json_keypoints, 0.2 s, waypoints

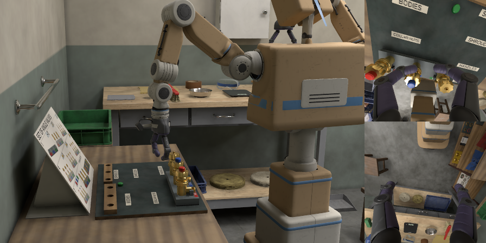R 393 -113 452, 0 0 -100, 0 100 0, 126, tips 0 -74 146, 0 74 147. L -40 588 124, 0 -1 -100, 99 15 0, 31, tips 0 24 130, 0 -23 131. Base. Camera -1484 968 609, 93 -29 -23, -30 -95 1
{"right": {"points": [393.7, -112.8, 571.8, 393.4, -186.2, 452.1, 393.4, -40.1, 451.6], "thumb": [0.0, -74.4, 146.1], "index": [0.0, 73.6, 146.7]}, "left": {"points": [-39.6, 588.6, 244.0, -14.9, 591.9, 123.9, -65.0, 584.0, 124.1], "thumb": [0.0, 24.0, 129.8], "index": [0.0, -23.2, 130.8]}, "base": [0.0, 0.0, 0.000]}

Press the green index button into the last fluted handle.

{"right": {"points": [392.8, -113.1, 572.2, 392.6, -186.3, 452.3, 392.6, -40.2, 452.1]}, "left": {"points": [-14.1, 631.7, 217.1, 11.8, 634.6, 97.3, -39.0, 628.9, 97.0], "index": [0.0, -23.9, 130.8]}, "base": [0.4, 0.0, 0.000]}
